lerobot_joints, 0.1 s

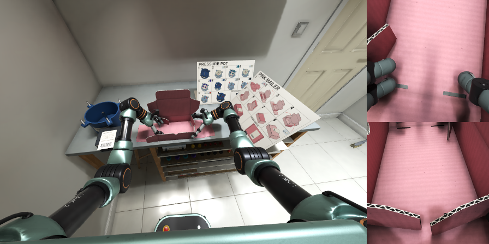R joints 43 4 46 60 -92 -3, 625 -78 833, 0 84 -54, 100 1 1, 126, tips 0 -85 140, 12 75 145, -12 74 146. L joints 36 -1 72 31 -100 17, 612 108 836, 8 -52 -85, -99 -16 0, 65, tips 0 41 142, 12 -41 143, -12 -42 144. Torso joints 662. Base. Head -3 48. Camera 132 -4 1421, 67 -3 -75, -5 -100 0
{"right_j1.pos": 42.8, "right_j2.pos": 3.7, "right_j3.pos": 46.2, "right_j4.pos": 59.8, "right_j5.pos": -91.8, "right_j6.pos": -3.3, "right_grip.pos": 100, "right_thumb_x.pos": 0.0, "right_thumb_y.pos": -84.7, "right_thumb_z.pos": 140.1, "right_index_x.pos": 11.5, "right_index_y.pos": 75.4, "right_index_z.pos": 144.8, "right_middle_x.pos": -11.5, "right_middle_y.pos": 74.1, "right_middle_z.pos": 146.0, "left_j1.pos": 35.6, "left_j2.pos": -1.0, "left_j3.pos": 72.3, "left_j4.pos": 31.1, "left_j5.pos": -100.2, "left_j6.pos": 17.4, "left_grip.pos": 51, "left_thumb_x.pos": 0.0, "left_thumb_y.pos": 40.5, "left_thumb_z.pos": 142.1, "left_index_x.pos": 11.5, "left_index_y.pos": -41.0, "left_index_z.pos": 143.1, "left_middle_x.pos": -11.5, "left_middle_y.pos": -42.0, "left_middle_z.pos": 143.7, "t1.pos": 661.5, "forward.pos": 0.0, "left.pos": 0.0, "turn_left.pos": 0.0, "pan.pos": -2.9, "tilt.pos": 48.0}

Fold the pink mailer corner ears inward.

{"right_j1.pos": 42.4, "right_j2.pos": 3.0, "right_j3.pos": 46.4, "right_j4.pos": 59.2, "right_j5.pos": -90.7, "right_j6.pos": -2.2, "right_grip.pos": 100, "right_thumb_x.pos": 0.0, "right_thumb_y.pos": -50.9, "right_thumb_z.pos": 152.1, "right_index_x.pos": 11.5, "right_index_y.pos": 62.1, "right_index_z.pos": 149.5, "right_middle_x.pos": -11.5, "right_middle_y.pos": 56.3, "right_middle_z.pos": 151.7, "left_j1.pos": 36.8, "left_j2.pos": -3.3, "left_j3.pos": 69.9, "left_j4.pos": 28.8, "left_j5.pos": -98.2, "left_j6.pos": 18.3, "left_grip.pos": 51, "left_thumb_x.pos": 0.0, "left_thumb_y.pos": 43.5, "left_thumb_z.pos": 143.1, "left_index_x.pos": 11.5, "left_index_y.pos": -34.5, "left_index_z.pos": 142.9, "left_middle_x.pos": -11.5, "left_middle_y.pos": -40.9, "left_middle_z.pos": 143.3, "t1.pos": 661.2, "forward.pos": 0.1, "left.pos": 0.0, "turn_left.pos": 0.0, "pan.pos": -2.9, "tilt.pos": 48.0}
